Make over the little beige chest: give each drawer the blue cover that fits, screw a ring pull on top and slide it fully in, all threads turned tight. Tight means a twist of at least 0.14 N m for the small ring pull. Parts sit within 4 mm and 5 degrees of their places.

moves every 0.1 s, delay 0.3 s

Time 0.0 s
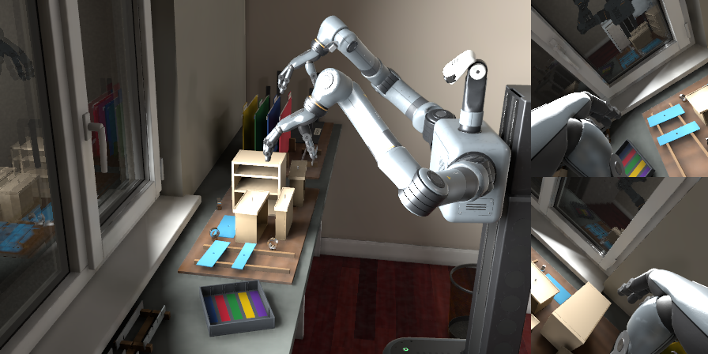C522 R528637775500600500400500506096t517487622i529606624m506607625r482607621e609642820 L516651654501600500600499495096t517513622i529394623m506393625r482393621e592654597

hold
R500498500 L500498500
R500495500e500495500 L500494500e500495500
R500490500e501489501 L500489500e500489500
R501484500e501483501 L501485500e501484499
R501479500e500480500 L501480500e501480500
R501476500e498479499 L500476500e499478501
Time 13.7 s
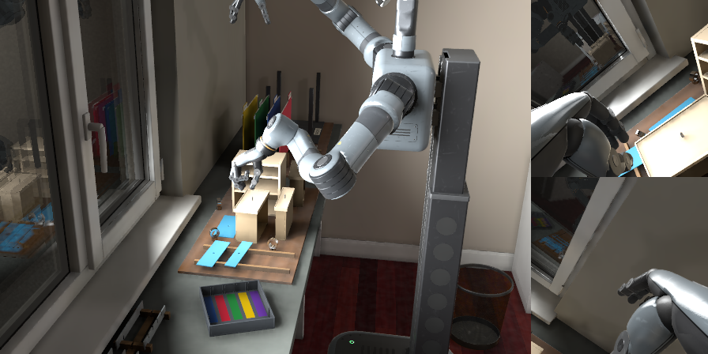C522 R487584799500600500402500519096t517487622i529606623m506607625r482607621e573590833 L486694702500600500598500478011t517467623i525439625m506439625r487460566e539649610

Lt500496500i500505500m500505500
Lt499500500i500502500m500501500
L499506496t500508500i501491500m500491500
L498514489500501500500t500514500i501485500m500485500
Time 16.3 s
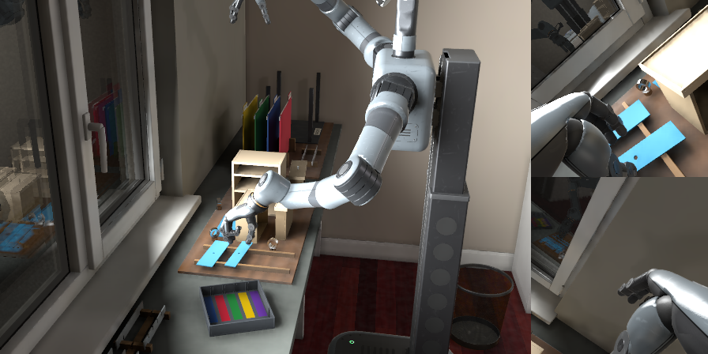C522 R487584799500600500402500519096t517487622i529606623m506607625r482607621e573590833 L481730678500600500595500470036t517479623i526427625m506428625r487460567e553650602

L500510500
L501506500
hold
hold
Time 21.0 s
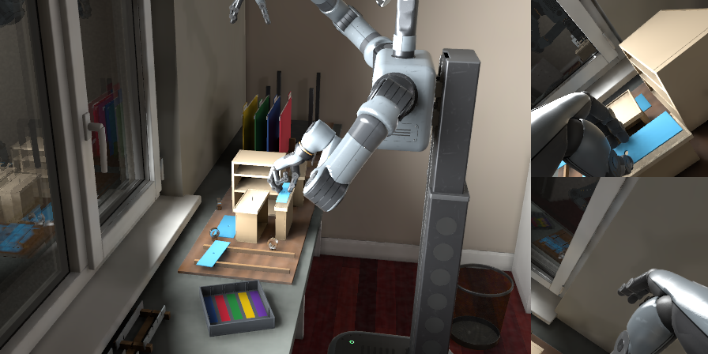C522 R487584799500600500402500519096t517487622i529606623m506607625r482607621e573590833 L515706725500600500598500481018t516470623i525438624m506435624r487458556e537666630

L500499500
L500501501
L500506502
L500509502500499500500
L500509501
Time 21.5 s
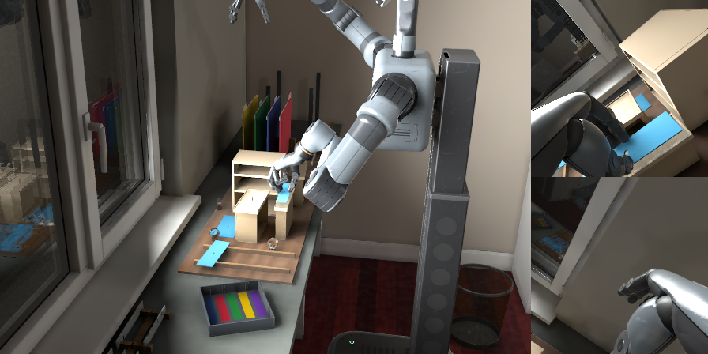C522 R487584799500600500402500519096t517487622i529606623m506607625r482607621e573590833 L515706725500600500598500481018t516470623i525438624m506435624r487458556e537666630

L501506500
hold
hold
L500500500
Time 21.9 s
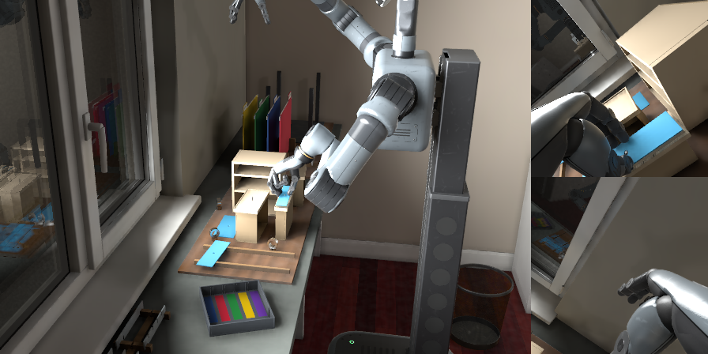C522 R487584799500600500402500519096t517487622i529606623m506607625r482607621e573590833 L515710725500600500598500482018t516470623i525438624m506435624r487458556e538667630

hold
Lt501494498i500503499m500503499r500500501
Lt501498499i500499500m500499500r500501504
Lt501504500i501494500m500497500r500503507
Lt501506500i501493500m500496500r500503507
Lt500506501r500500506
Lr500499504
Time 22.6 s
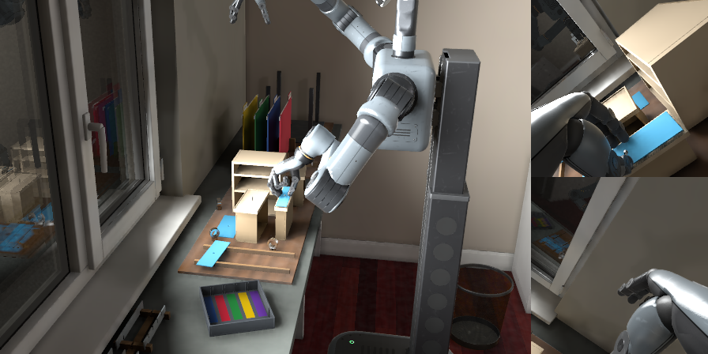C522 R487584799500600500402500519096t517487622i529606623m506607625r482607621e573590833 L515710725500600500598500482019t517470623i525436624m506434624r487459560e538667630

hold
hold
L500491500t500505499i500495500m500495500
L499483500t500510499i501489500m500489500
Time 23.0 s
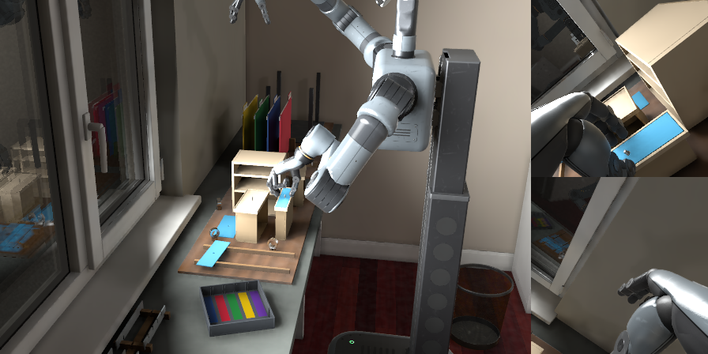C522 R487584799500600500402500519096t517487622i529606623m506607625r482607621e573590833 L515710725500600500598500482029t517476624i526431624m506431624r487460567e538667630

L495483499t500515500i501485500m500485500
L489488498500501500500t500517500i502483500m500483500e493492498
L479494496500502500500t500518500i502483500m500483500e492488494
L468500494500503500500t500516500i501485500m500484500e493487491
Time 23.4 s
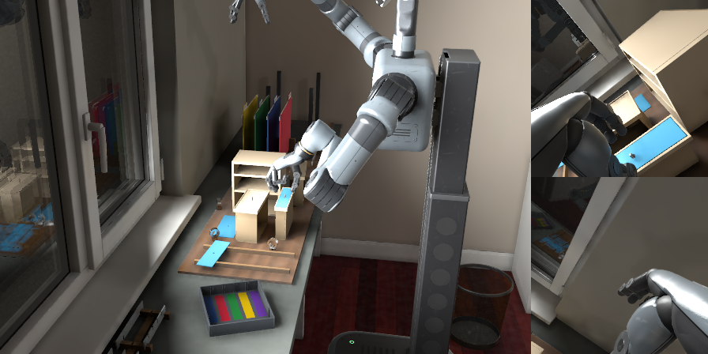C522 R487584799500600500402500519096t517487622i529606623m506607625r482607621e573590833 L514705725500600500598500482048t517485623i527421625m506421624r487460567e537666631

L461504492500503500500m500490500e493487490
L459505491500503500500e494487491
L465505492i500499500e495490494
L474505495e497494497
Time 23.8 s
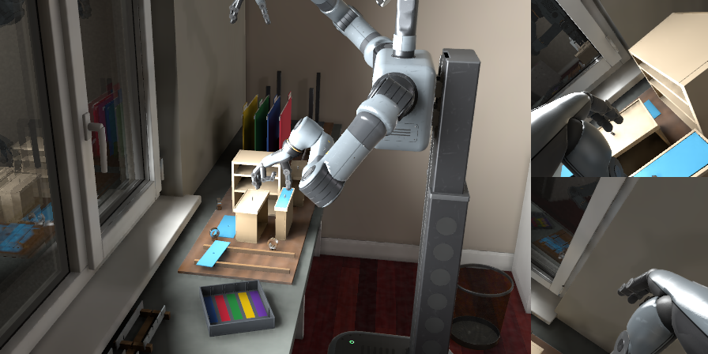C522 R487584799500600500402500519096t517487622i529606623m506607625r482607621e573590833 L501704723500600500598500478088t516506624i528401625m506401624r487460567e534661627

L486503497e499498499
Le500499499
hold
hold
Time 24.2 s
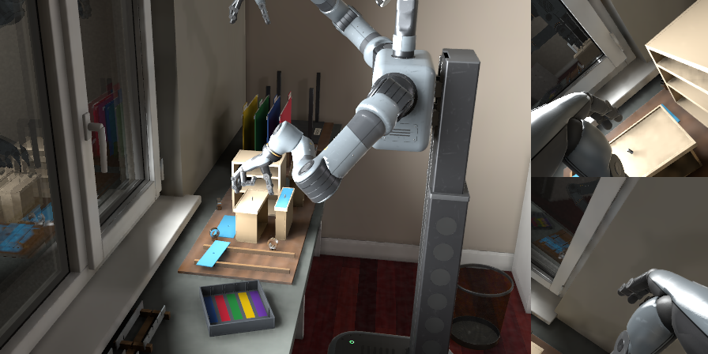C522 R487584799500600500402500519096t517487622i529606623m506607625r482607621e573590833 L489706721500600500597500477091t516507624i528400625m506400624r487460567e532658626

L500506501
L499513503
L499515503
L500513501
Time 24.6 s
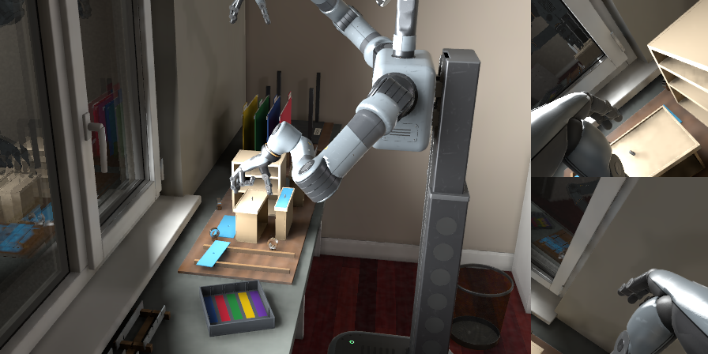C522 R487584799500600500402500519096t517487622i529606623m506607625r482607621e573590833 L489707721500600500597500477091t516507624i528400625m506400624r487460567e532658626

L501512500
L501511499
L500507499
hold
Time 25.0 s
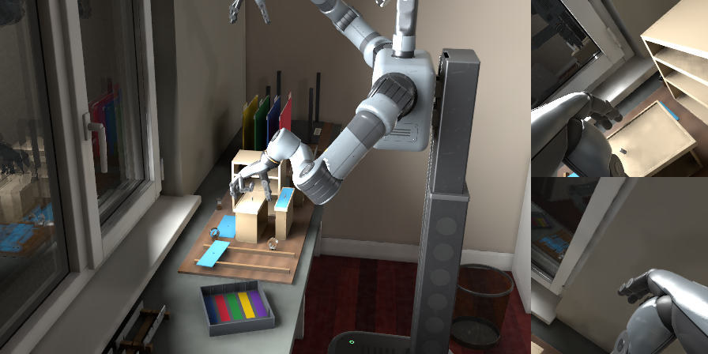C522 R487584799500600500402500519096t517487622i529606623m506607625r482607621e573590833 L489713721500600500597500477091t516507624i528400625m506400624r487460567e533660627

hold
hold
Lt500495500i500505500m500505500
hold
Lt500495500i500505500m500505500
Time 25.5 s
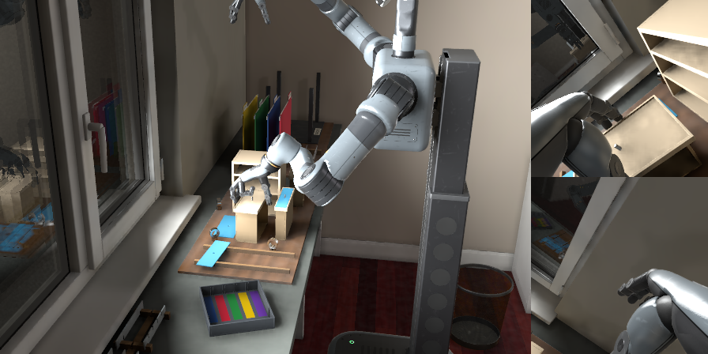C522 R487584799500600500402500519096t517487622i529606623m506607625r482607621e573590833 L489715721500600500597500477091t516507624i528400625m506400624r487460567e534661627

Lt500496500i500504500m500505500
Lt500496500i500505500m500505500
Lt500496500i500505500m500505500
Lt500501500i500499500m500501500
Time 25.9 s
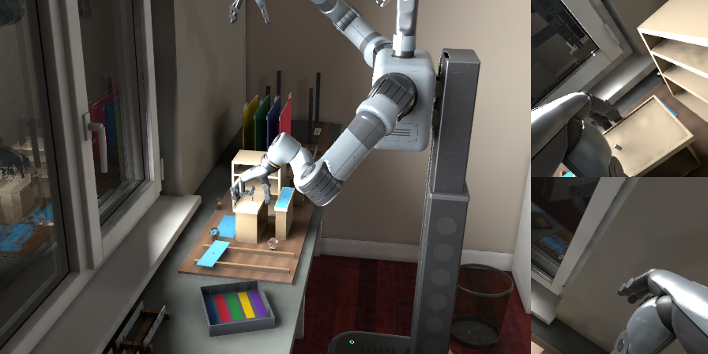C522 R487584799500600500402500519096t517487622i529606623m506607625r482607621e573590833 L489715721500600500597500477078t517500624i528406625m506406624r487460567e534661627

Lt501485501i500506501m500506500r500500499
Lt502469499i499514501m500514499r500500497
Lt502458494i498520499m500520497
Lt502460494i499520499r500500497
Lt503460494i498521499m500520497r500500497
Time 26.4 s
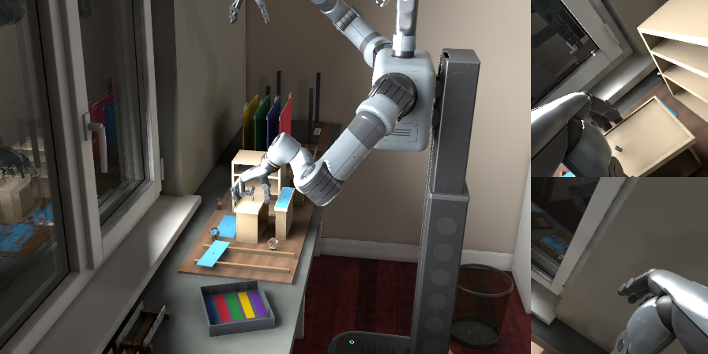C522 R487584799500600500402500519096t517487622i529606623m506607625r482607621e573590833 L489715721500600500597500477073t517498624i528409625m506409624r487460566e534661627

Lm500521497r500500497
Lr500500497
hold
L500495500r500499497
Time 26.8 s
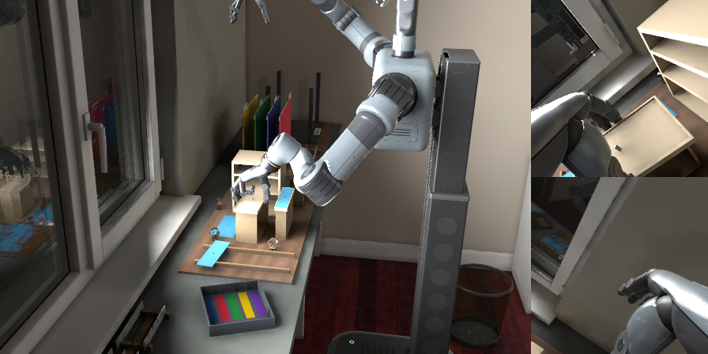C522 R487584799500600500402500519096t517487622i529606623m506607625r482607621e573590833 L489715721500600500597500477071t516496624i528409625m506409624r487460562e534661627

L500486500
L500480498500502501500e494490496
L499480495500506501500r500499498
L497483487500512500500
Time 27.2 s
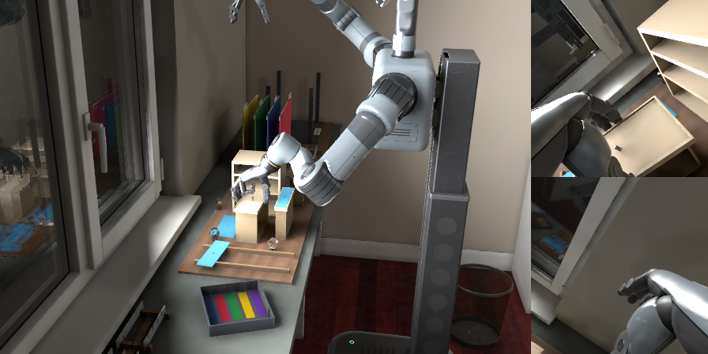C522 R487584799500600500402500519096t517487622i529606623m506607625r482607621e573590833 L489714721500600500597500477071t516496624i528409625m506409624r487459559e534660627

L493485474500518499500
L492487463500522500500
L494489457500524500500
L498490455500526500500
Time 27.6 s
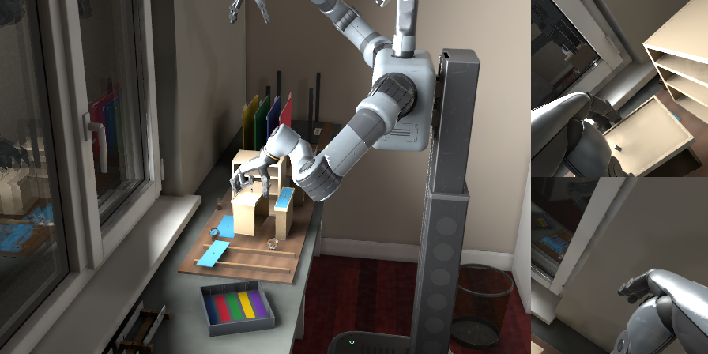C522 R487584799500600500402500519096t517487622i529606623m506607625r482607621e573590833 L488706717500600500593500464071t516496624i528409625m506409624r487458557e533651618

L500491456500527500500
L503493459500527500500
L506495461500528500500t505460494r500499500
L508498465500527500500
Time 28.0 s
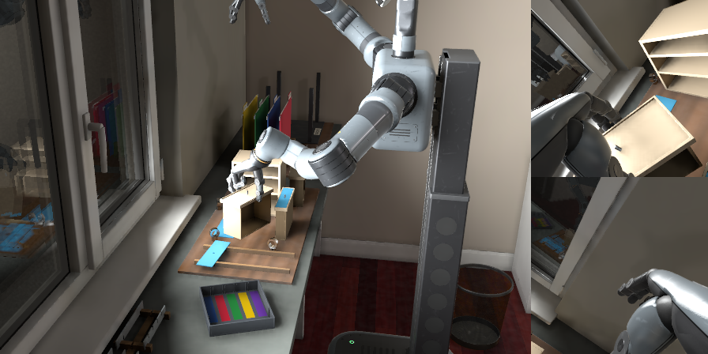C522 R487584799500600500402500519096t517487622i529606623m506607625r482607621e573590833 L486701699500600500573500432071t516496624i528409625m506409624r487458556e542630601

L510501471500527499500
L513504476499528499500
L516508483499529500500
L517513489500529499500
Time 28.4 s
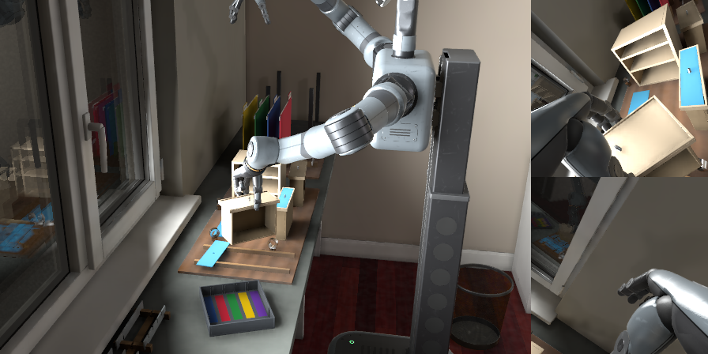C522 R487584799500600500402500519096t517487622i529606623m506607625r482607621e573590833 L488699684499600500544500410071t516496624i528409625m506409624r486457556e546614596

L516516494500527499500
L514516497500522499500
L511513493500512499500
L507509491500505499500
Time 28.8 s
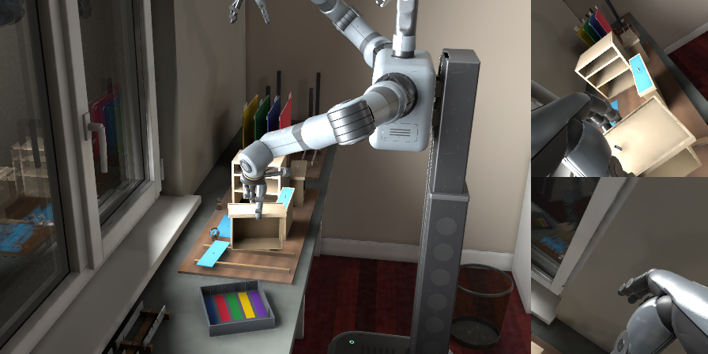C522 R487584799500600500402500519096t517487622i529606623m506607625r482607621e573590833 L494703676499600500503500400071t517496624i528409625m506409624r486457556e546611596

L504505494
hold
L501499500499500500500
hold
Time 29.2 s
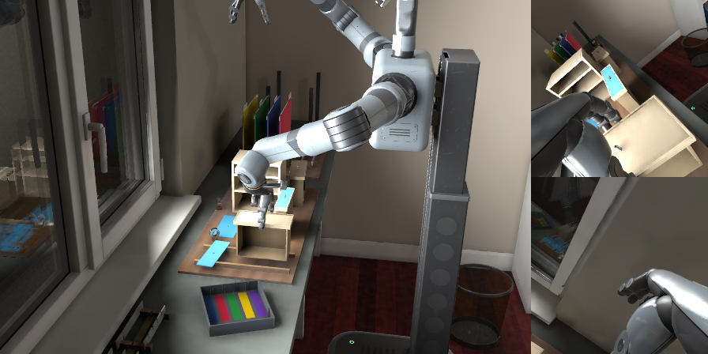C522 R487584799500600500402500519096t517487622i529606623m506607625r482607621e573590833 L499709673500600501481501402071t517496624i528409625m506409624r486457556e545615597

hold
L499506498
L498512496501501500500e495504502
L499510497
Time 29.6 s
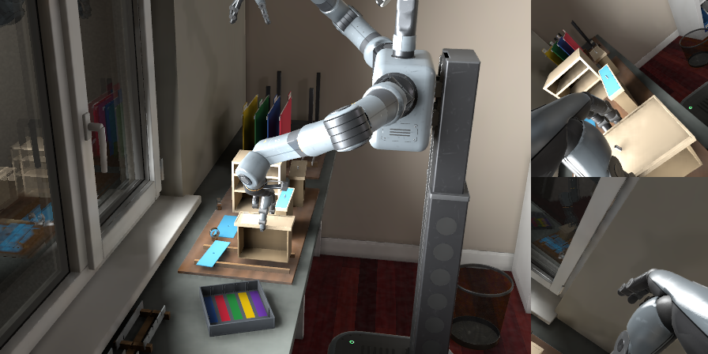C522 R487584799500600500402500519096t517487622i529606623m506607625r482607621e573590833 L499709673500600500481500402071t517496624i528409625m506409624r486457556e545614597

hold
hold
hold
hold
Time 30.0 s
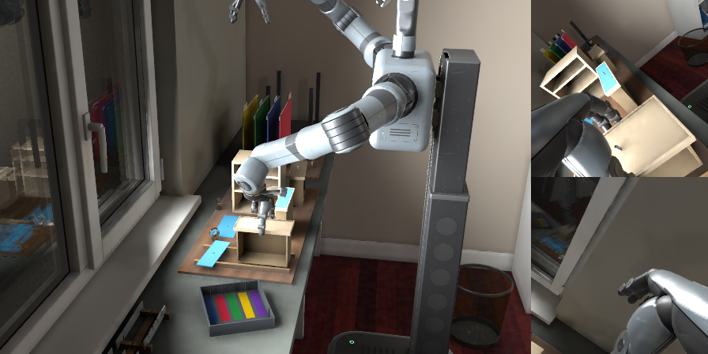C522 R487584799500600500402500519096t517487622i529606623m506607625r482607621e573590833 L499713671500600501480501402071t517496624i528409625m506409624r486457556e544616598

L500502500
L500504500
L500505500
L500505500
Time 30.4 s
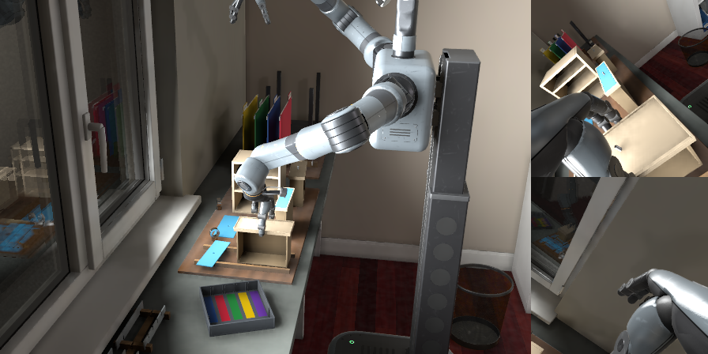C522 R487584799500600500402500519096t517487622i529606623m506607625r482607621e573590833 L499712672500600501480501402071t517496624i528409625m506409624r486457556e544616598

L500505500
L500499500
hold
hold
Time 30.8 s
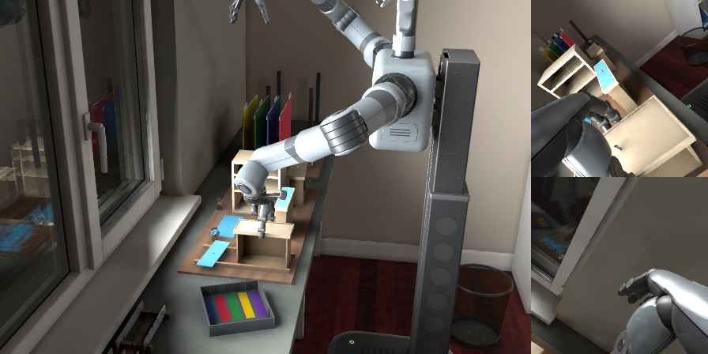C522 R487584799500600500402500519096t517487622i529606623m506607625r482607621e573590833 L499715672500600501480501402071t517496624i528409625m506409624r486457556e543617598

hold
hold
hold
L501500500t502468497i499517500m500516498
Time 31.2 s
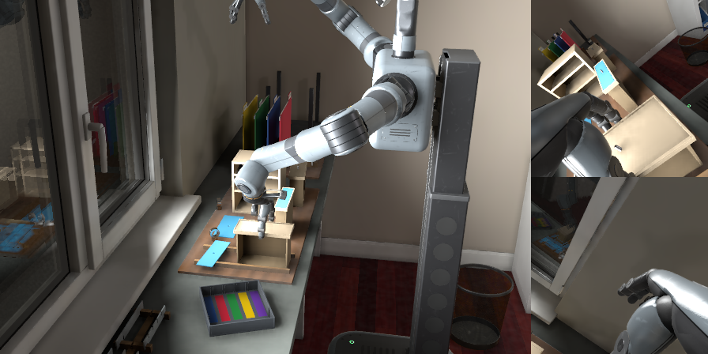C522 R487584799500600500402500519096t517487622i529606623m506607625r482607621e573590833 L499715671500600501480501402071t517496624i528409625m506409624r486457556e544617598

Lt501488500i500506500m500506500
Lt500501500i500499500m500499500
L500500500t500501500i500499500m500499500
Lt500501500i500498500m500498500
Lt500501500i500498500m500498500
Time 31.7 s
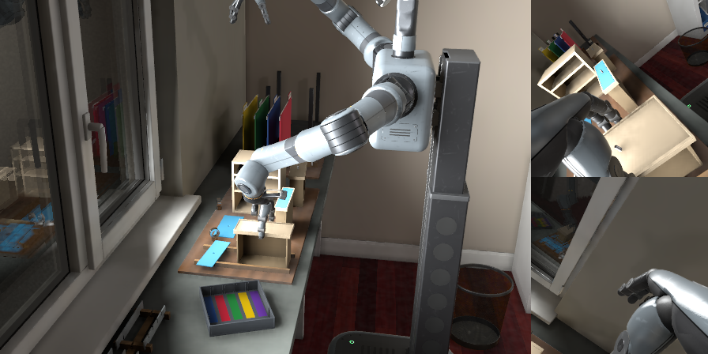C522 R487584799500600500402500519096t517487622i529606623m506607625r482607621e573590833 L499715672500600501480501402073t517498624i528408625m506408625r486457556e544617598

Lt500504500i500495500m500494500r500500501
Lt500507500i501494500m500493500r500501505
Lr500503507
Lm500498500r500502507
Lr500501505
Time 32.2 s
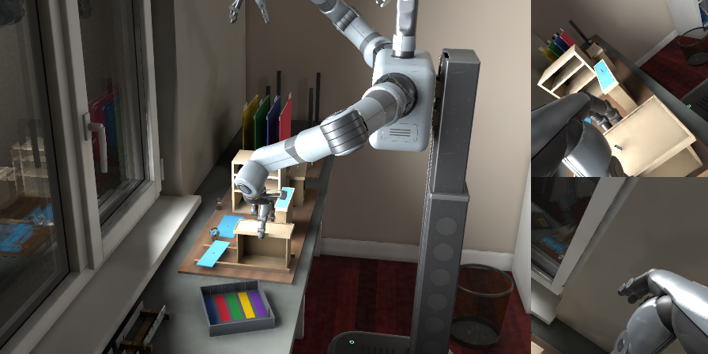C522 R487584799500600500402500519096t517487622i529606623m506607625r482607621e573590833 L499715672500600501480501402085t516503624i528402625m506402625r486457558e544617598

Lr500500503
hold
Lr500500501
hold
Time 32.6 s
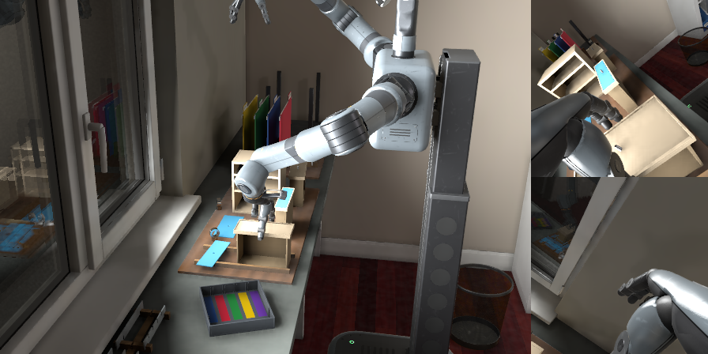C522 R487584799500600500402500519096t517487622i529606623m506607625r482607621e573590833 L499715672500600501480501402090t516506624i528400625m506400625r487459566e544617598

L500499500t500499500i500502500m500502500
L500491500t500493500i500505500m500508500
L500482500t500491500m500505500
L501478502500496500500t500497500i500505500m500505500
L501479506500491500500t500498499i500505500m500504500
L497484517499484500500t500499500i500502500m500502500
L493491528499477500500t501485501i500506501m500507500r500500498
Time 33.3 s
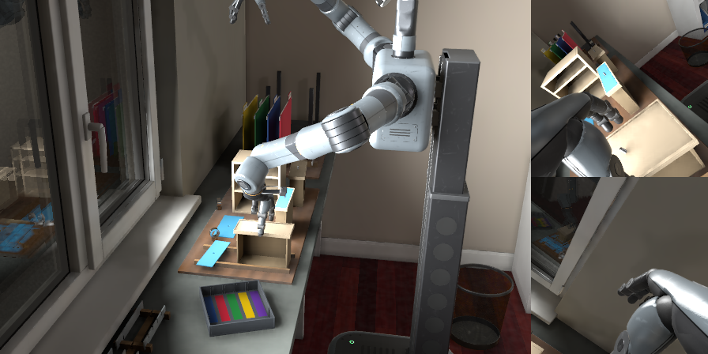C522 R487584799500600500402500519096t517487622i529606623m506607625r482607621e573590833 L499709672500600501481501402077t517499624i528405625m506405625r487459566e545613597

L490498534500475500500t500498500i500501500m500501500r500500501
L487503535501475500500t500491500i500505500m500505500r500500499
L484507537501474500500t500506499i500499499m500498500r500500501
L482511537501473500500
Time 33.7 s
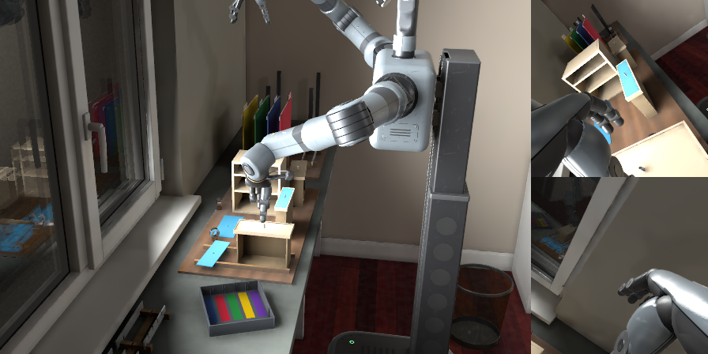C522 R487584799500600500402500519096t517487622i529606623m506607625r482607621e573590833 L497704680500600499508499400065t517492625i527411625m506411625r487459566e545613597

L479515535501472501500
L478518533500472501500i500499500
L477521532500472501500
L477522531500472501500
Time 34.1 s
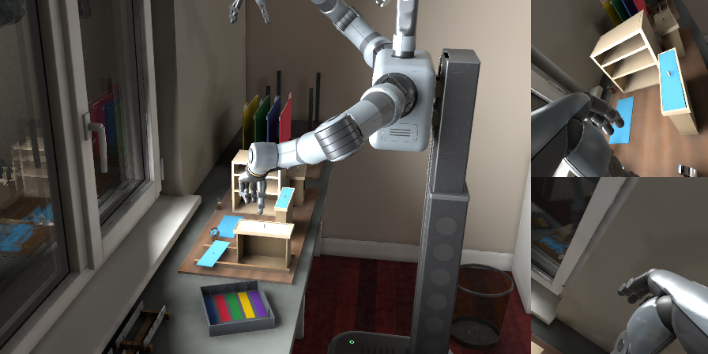C522 R487584799500600500402500519096t517487622i529606623m506607625r482607621e573590833 L490707696501600500546499411069t517495624i527411624m506410625r487460566e539629602

L478524530500472501500
L479527530500472501500
L481528530500474500500e494538547
L483527531500476500500e494530550
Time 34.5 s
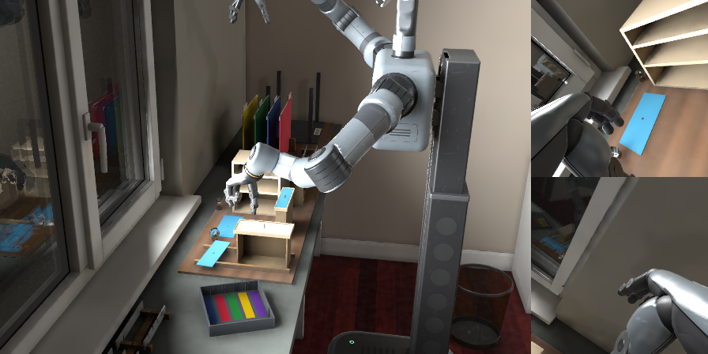C522 R487584799500600500402500519096t517487622i529606623m506607625r482607621e573590833 L481715708501600500575499434071t517497624i528410624m506410625r487459566e536647612

L486522529500480501500e496523546
L490516523499486501500
L494509514499492500500
hold
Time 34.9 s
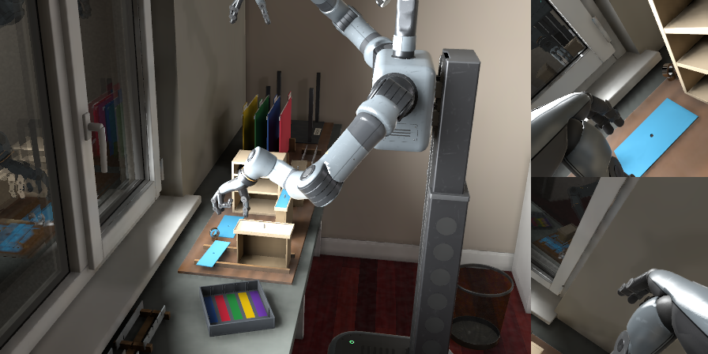C522 R487584799500600500402500519096t517487622i529606623m506607625r482607621e573590833 L472727723501600501596499471071t517497624i528410624m506410625r487459567e533666637

hold
L500500499
hold
hold
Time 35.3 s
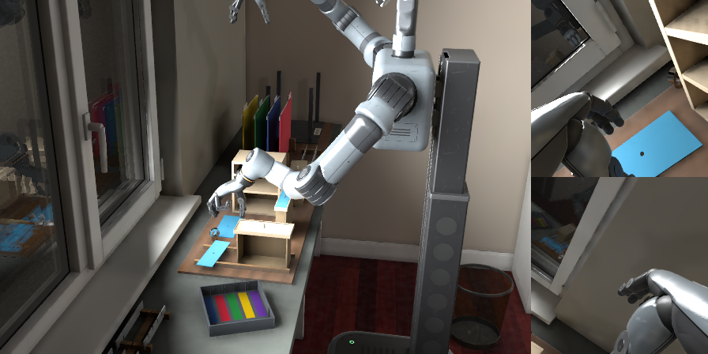C522 R487584799500600500402500519096t517487622i529606623m506607625r482607621e573590833 L470731729501600500598499481071t517497624i528410624m506410625r487459567e533668643

L499509500500500501500
L499517500
L500518500
L500515501500499501500
